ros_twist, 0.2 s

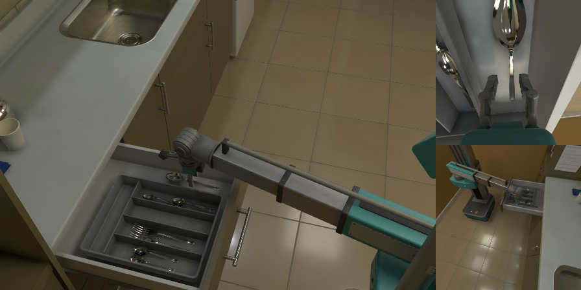R 268 793 38, 7 0 -100, 100 0 7, 31. Camera -565 440 1210, 63 20 -75, 27 -96 -3

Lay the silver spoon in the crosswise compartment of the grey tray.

twist: {linear: {x: 0.000, y: 0.000, z: -0.055}, angular: {x: 0.00, y: 0.00, z: 0.00}}
gripper: {position: 0.031}
